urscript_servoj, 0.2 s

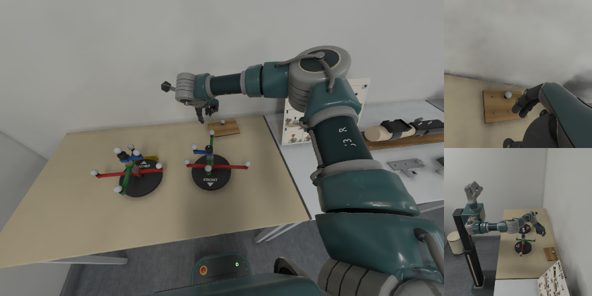R joints 101 15 -111 82 -115 80 -75, 648 -12 192, 2 0 -100, 85 -53 1, 40, tips 15 19 124, 23 74 125, 7 75 125, -10 40 66, -21 39 59. Torso joints 798. Base. Head -8 52. Camera 129 -12 632, 61 -8 -79, -14 -99 0
servoj([1.7601, 0.2622, -1.9438, 1.4372, -2.0106, 1.3900, -1.3164])
rq_move(149)
set_thumb([0.015, 0.019, 0.124])
set_index([0.023, 0.074, 0.125])
set_middle([0.007, 0.075, 0.125])
set_ring([-0.010, 0.040, 0.066])
set_little([-0.021, 0.039, 0.059])
set_torso([0.798])
set_base([0.000, 0.000, 0.0000])
set_head([-0.1394, 0.9073])

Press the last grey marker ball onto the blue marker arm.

servoj([1.6908, 0.2522, -1.9591, 1.2172, -2.0253, 1.2655, -1.4661])
rq_move(148)
set_little([-0.021, 0.040, 0.059])
set_head([-0.1383, 0.9071])
